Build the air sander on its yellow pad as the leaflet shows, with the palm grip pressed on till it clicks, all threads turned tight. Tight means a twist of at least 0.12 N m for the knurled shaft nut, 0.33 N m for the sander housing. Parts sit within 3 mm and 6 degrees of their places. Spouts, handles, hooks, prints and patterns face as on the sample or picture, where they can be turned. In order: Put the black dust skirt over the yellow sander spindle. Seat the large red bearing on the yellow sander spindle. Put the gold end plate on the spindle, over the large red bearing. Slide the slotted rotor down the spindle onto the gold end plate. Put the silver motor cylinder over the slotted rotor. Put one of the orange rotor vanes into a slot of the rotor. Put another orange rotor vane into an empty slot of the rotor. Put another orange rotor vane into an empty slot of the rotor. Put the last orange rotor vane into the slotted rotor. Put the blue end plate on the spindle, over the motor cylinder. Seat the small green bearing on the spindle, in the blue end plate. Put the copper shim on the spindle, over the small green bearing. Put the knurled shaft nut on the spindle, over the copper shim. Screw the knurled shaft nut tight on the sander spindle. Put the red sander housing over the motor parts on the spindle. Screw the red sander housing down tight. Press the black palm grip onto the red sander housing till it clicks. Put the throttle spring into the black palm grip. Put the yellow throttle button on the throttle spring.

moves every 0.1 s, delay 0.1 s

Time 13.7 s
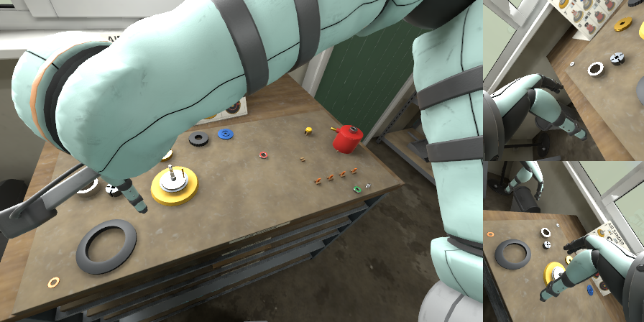C548 R462566293500600500431500572081t513490603i518589604m503590605e545500305 L398583288500600500535500406081t513510603i518411604m503410605e374527199 E479536

R503497499
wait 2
R501499499
hold
Rt500497499i500504498m500501499
Rt500490495i500511494m500507496
Rt498485491i500517489m500515491
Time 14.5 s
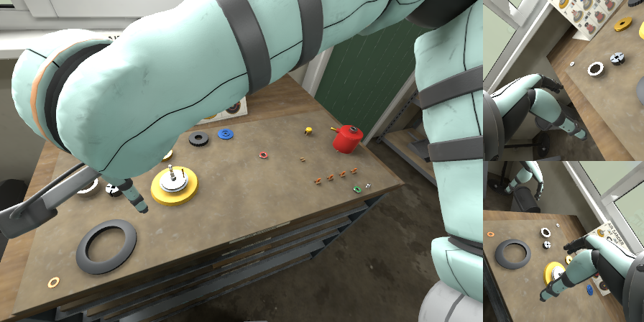C548 R462565293500600500431500572081t513489603i518590604m503590605e545499304 L398583288500600500535500406081t513510603i518411604m503410605e374527199 E479536

Rt500484488i500519486m500518488
Rt500489490i500515488m500514490
Ri500506493
hold
hold
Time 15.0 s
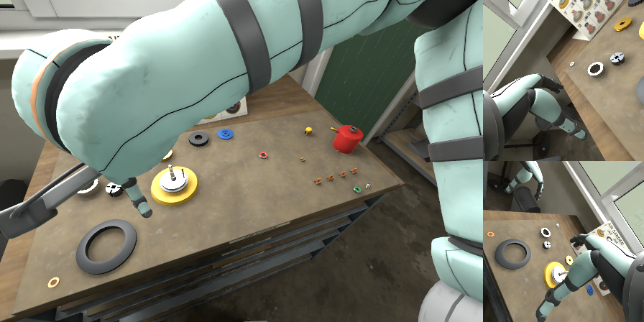C548 R462565293500600500431500572081t512470590i518610590m503610592e545499304 L398583288500600500535500406081t513510603i518411604m503410605e374527199 E479536

R497503498500498500500t500502503i500497503m500496503 L504498505500501500500
R491510497500495501500t500504505i500495504m500494504 L508497511500504500500
R484518496501490501500t501503503i500499501m500499500 L514496521500509500500
R479525495501486501500t501510506i500493504m500496501 L518496529501513500500
R478527494500484501500t500499499i500498501m500499501 L520495532501515500500
